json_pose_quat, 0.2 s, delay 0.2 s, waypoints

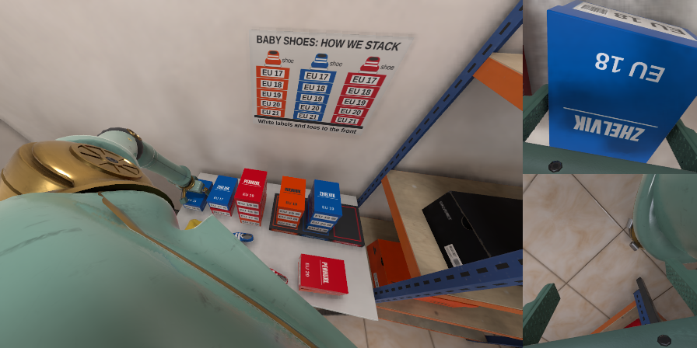R 26 -310 561, 0 1 -100, 1 100 1, 110. L 249 616 760, 22 11 -97, -47 88 -1, 110. Base. Head 41 50. Camera 86 50 1506, 48 42 -77, 65 -76 0
{"right": {"position": [0.026, -0.310, 0.561], "rotation": [0.001, 0.006, 1.000, 0.003], "gripper": 0.110}, "left": {"position": [0.249, 0.616, 0.760], "rotation": [0.122, -0.241, 0.962, 0.026], "gripper": 0.110}, "base": [0.000, 0.000, 0.000], "head": [0.714, 0.880]}

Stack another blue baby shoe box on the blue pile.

{"right": {"rotation": [0.000, 0.007, 1.000, 0.004]}, "left": {"position": [0.251, 0.618, 0.745], "rotation": [0.123, -0.240, 0.963, 0.027]}}
